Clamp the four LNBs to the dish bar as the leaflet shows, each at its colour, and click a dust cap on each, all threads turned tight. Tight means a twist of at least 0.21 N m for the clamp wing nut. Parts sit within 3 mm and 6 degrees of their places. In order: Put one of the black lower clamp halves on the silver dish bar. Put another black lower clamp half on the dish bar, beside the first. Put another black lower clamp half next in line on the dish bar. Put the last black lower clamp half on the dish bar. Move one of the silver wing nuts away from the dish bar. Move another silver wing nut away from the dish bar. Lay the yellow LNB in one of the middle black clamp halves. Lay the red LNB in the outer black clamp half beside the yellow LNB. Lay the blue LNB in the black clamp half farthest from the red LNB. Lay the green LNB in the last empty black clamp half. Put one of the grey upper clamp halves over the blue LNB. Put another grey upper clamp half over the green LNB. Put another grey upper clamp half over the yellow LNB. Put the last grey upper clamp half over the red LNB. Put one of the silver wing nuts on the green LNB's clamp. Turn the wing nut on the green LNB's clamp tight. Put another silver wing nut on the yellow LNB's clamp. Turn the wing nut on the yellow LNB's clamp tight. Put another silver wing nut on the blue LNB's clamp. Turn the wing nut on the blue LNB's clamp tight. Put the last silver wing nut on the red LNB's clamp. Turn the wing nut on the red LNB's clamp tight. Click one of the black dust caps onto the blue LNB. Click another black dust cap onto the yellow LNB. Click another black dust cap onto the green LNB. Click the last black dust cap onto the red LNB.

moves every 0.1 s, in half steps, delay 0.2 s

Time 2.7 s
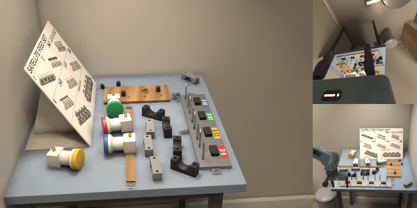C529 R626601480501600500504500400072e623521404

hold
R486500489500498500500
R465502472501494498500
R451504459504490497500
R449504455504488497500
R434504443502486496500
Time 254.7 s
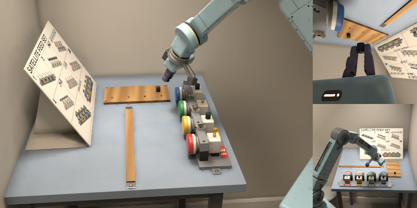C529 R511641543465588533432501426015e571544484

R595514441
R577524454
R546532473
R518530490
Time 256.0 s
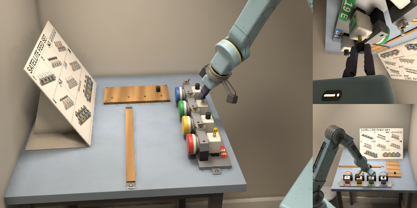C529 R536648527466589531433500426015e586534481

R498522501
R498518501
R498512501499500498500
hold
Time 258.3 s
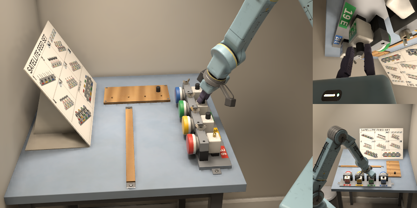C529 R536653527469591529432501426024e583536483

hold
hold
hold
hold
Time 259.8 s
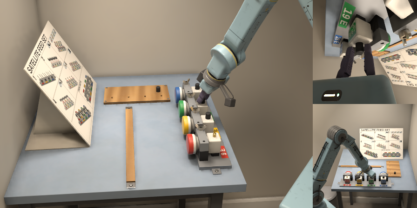C529 R536652527469591529432501426024e582536483

hold
R500478500500498500500
R495456507500492497504
R478444532502470485500
R457446564505446472500e499508520
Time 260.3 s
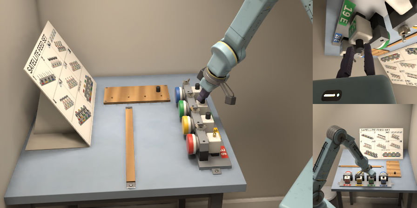C529 R535649527469591529433501425024e583536482

R447464583505430466500
R447488586504424468500
R449500584502426469500
R452502579500428473500
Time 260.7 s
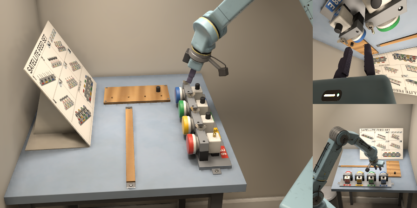C529 R528640539477595522465513407028e584537486

R455502571497434479500
R461504565497440481500
R466510556495448485500
R468512549495454488500
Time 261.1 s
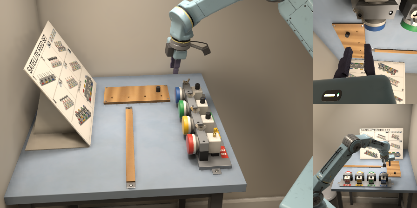C529 R516641558490599510527513405028e578552503

R470512547496458490500
R470530545496458490500
R473564539495462491500
R479586534493468492500
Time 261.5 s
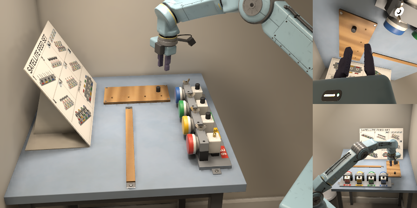C529 R509643569497600504559505420028e570570513

R489574518497482497500
R497548505
R498520501
hold
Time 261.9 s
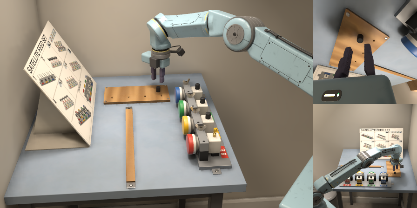C529 R505659574501600501574500433028e563592518

hold
hold
hold
R500518500
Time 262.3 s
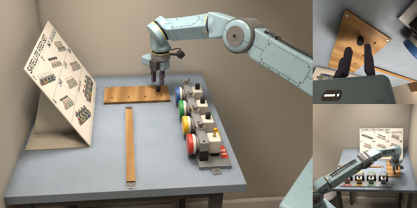C529 R505661575501600501574500432028e562594519

R500536500
R498540501
R497526503
R498512501
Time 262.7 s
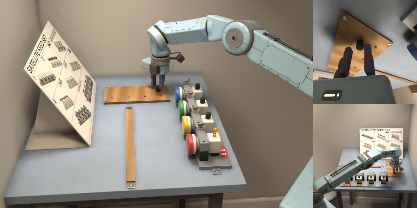C529 R505665575501600501574500432028e562596519

hold
hold
R500500500500500500472
hold
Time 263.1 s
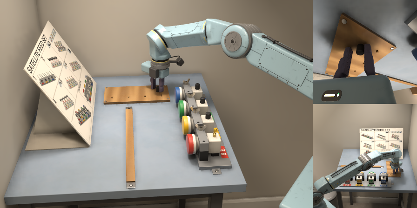C529 R505668575501600501574500432028e562598519

hold
hold
hold
hold
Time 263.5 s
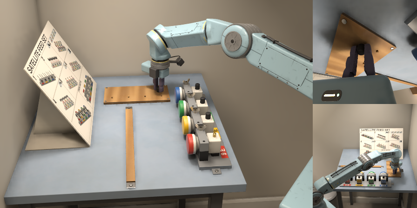C529 R505668575501600501574500432015e562598519

hold
hold
R500482500
R502458499
R503426492500504500500
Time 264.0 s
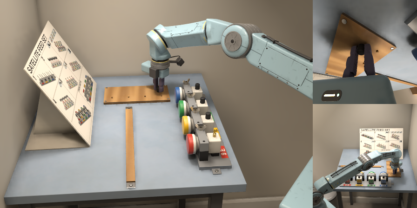C529 R505668575501600501574500432014e562598519

R507408481500508500500
R514412461499512498500
R519428446499518498500
R523452435500522500500
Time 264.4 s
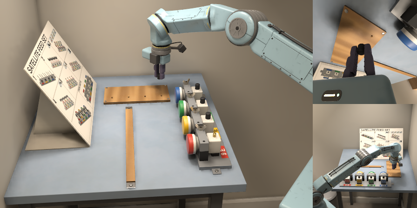C529 R506651572501600501571500429014e563588517

R527476424500526500500
R529490417500528500500
R531496407500532500500
R537498393499536498500
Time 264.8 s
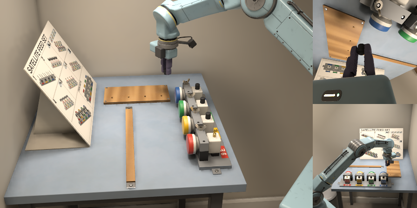C529 R511642557501600501557500418014e570565509

R539500386499538498500
R539502384500540500500
R539500389500538500500
R539500387497538500500
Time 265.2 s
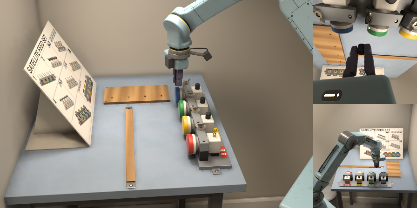C529 R520642533501600501532501405014e576548496

R538500388497538500500
R539500387499540498500
R539500386500538500500
R539500386500538500500
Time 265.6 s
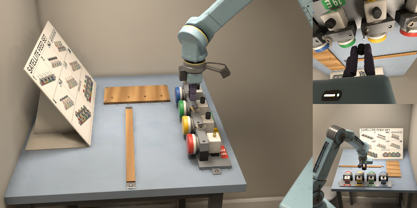C529 R528642508500600500502500400014e580537481

R537508393499536498500
R534518402499534498500
R523528435499524498500
R511532467500512500500
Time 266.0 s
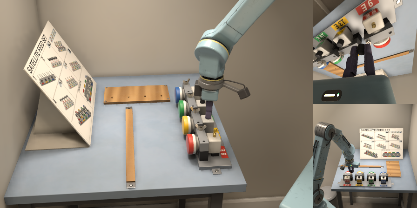C529 R536643487500600501477501403014e584529466

R502526490
hold
hold
hold
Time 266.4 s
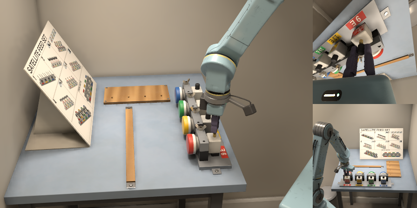C529 R539649477500600501466501406014e582529462

R500508500
R500516500
R498522501
R500522500
R500522500
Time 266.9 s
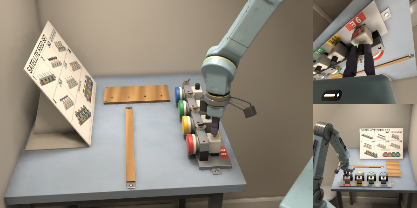C529 R539650477500600501466501406014e581530463

R500516500
hold
R500512500
hold
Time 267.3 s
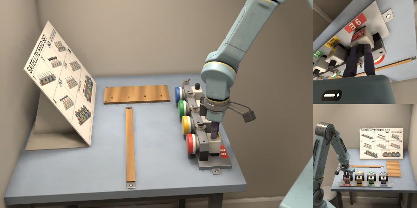C529 R539653478500600501466501406014e578532463

hold
R500504500
R499496498
R499494498
hold
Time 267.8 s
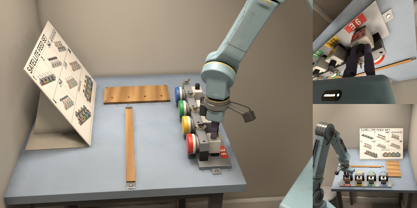C529 R539653477500600501466501406014e578532463

hold
R499498498498500501510
R500502497498500501509
hold
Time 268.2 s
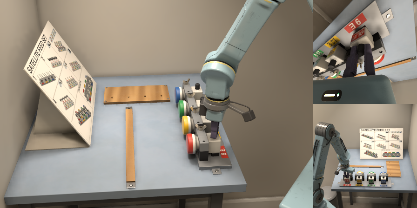C529 R539653477500600501466501406014e578532463

hold
hold
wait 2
R500478500
R500452503500500500540
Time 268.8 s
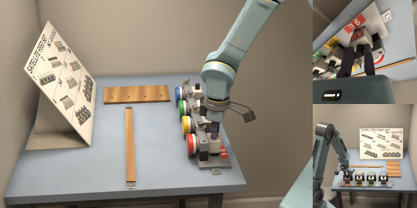C529 R539653477500600500466500406024e578532464

R501416507500496500540
R500392516500492500540
R502384533502486499537
R502392554500478497500
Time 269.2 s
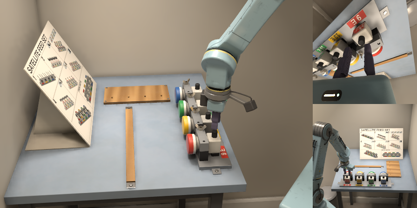C529 R539643478500600500467500406035e587527461

R503430582499464498500
R503466604500454500500
R504492590500462500500
R503498561500474500500
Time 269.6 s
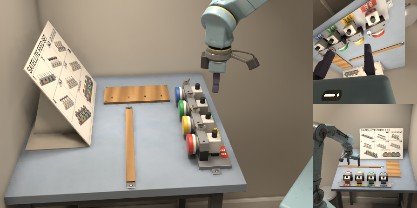C529 R539621490500600500484501401072e599523459

R502500527500488500500
hold
hold
R500500500
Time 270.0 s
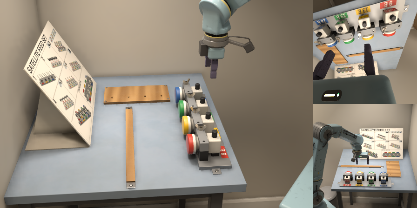C529 R540620504500600500505500400072e597524465

hold
hold
hold
hold
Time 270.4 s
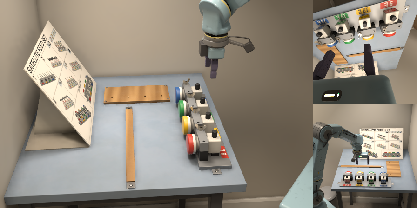C529 R540620504500600500505500400072e597524466

hold
hold
hold
hold
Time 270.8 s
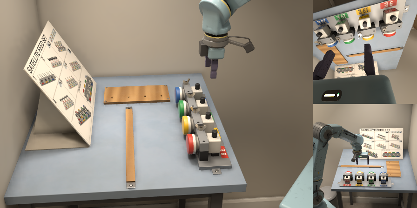C529 R540620504500600500505500400072e597524466

done
